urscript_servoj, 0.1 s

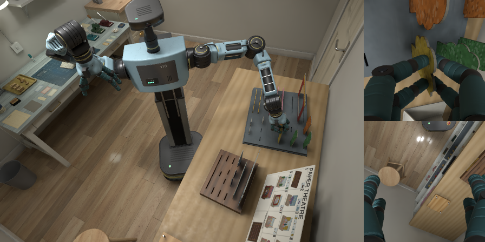R joints -21 147 64 81 -37 115 136, 367 -184 630, 0 0 -100, 0 100 0, 112, tips 19 -66 131, 19 66 131, -19 66 131, -19 -66 131. L joints 84 99 -110 97 -116 58 77, 360 618 131, 14 33 -93, 37 86 36, 0, tips 19 13 131, 19 -2 127, -19 -1 127, -19 14 132. Torso joints 830. Base. Camera 998 146 1162, -61 -5 -79, 8 99 -13
servoj([-0.3667, 2.5581, 1.1176, 1.4085, -0.6489, 2.0104, 2.3756]) # right
rq_move(0) # right
set_thumb([0.019, -0.066, 0.131]) # right
set_index([0.019, 0.066, 0.131]) # right
set_middle([-0.019, 0.066, 0.131]) # right
set_ring([-0.019, -0.066, 0.131]) # right
servoj([1.4716, 1.7217, -1.9212, 1.6992, -2.0167, 1.0081, 1.3498]) # left
rq_move(255) # left
set_thumb([0.019, 0.013, 0.131]) # left
set_index([0.019, -0.002, 0.127]) # left
set_middle([-0.019, -0.001, 0.127]) # left
set_ring([-0.019, 0.014, 0.132]) # left
set_torso([0.830])
set_base([0.000, 0.000, 0.0000])

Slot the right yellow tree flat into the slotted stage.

servoj([-0.3662, 2.5570, 1.1175, 1.4096, -0.6490, 2.0104, 2.3756]) # right
servoj([1.4866, 1.7492, -1.8838, 1.7275, -2.0087, 1.0588, 1.3284]) # left
rq_move(254) # left
set_thumb([0.019, 0.009, 0.130]) # left
set_index([0.019, 0.003, 0.125]) # left
set_middle([-0.019, 0.004, 0.124]) # left
set_ring([-0.019, 0.009, 0.130]) # left
set_base([0.000, 0.000, -0.0006])
